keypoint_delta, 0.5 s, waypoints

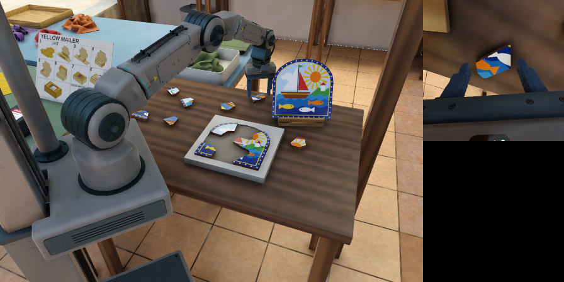R 168 657 1141, -1 100 0, -99 -1 -11, 69. Base. Camera 690, -2 62 79, 100 3 0

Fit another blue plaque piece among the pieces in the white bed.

R500512500474500498526500503 B500500500
